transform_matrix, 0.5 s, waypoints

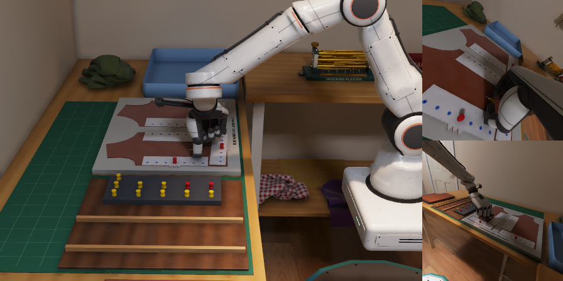R 597 -134 16, 1 0 -100, -6 -100 0, 9, tips 24 45 155, 25 88 156, 9 61 105, -14 57 94, -30 56 85. Base. Camera 562 1293 785, 0 -89 -46, -100 0 1
matrix: 0.998 -0.056 0.008 0.597 -0.056 -0.998 0.003 -0.134 0.007 -0.003 -1.000 0.016; gripper: 0.009; thumb: 0.024 0.045 0.155; index: 0.025 0.088 0.156; middle: 0.009 0.061 0.105; ring: -0.014 0.057 0.094; little: -0.030 0.056 0.085
base: 0.000 0.000 0.000

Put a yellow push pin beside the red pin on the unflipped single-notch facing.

matrix: 0.998 -0.056 0.007 0.597 -0.056 -0.998 0.004 -0.134 0.007 -0.004 -1.000 0.014; gripper: 0.000; thumb: 0.025 0.051 0.155; index: 0.026 0.081 0.157; middle: 0.008 0.061 0.106; little: -0.030 0.056 0.084
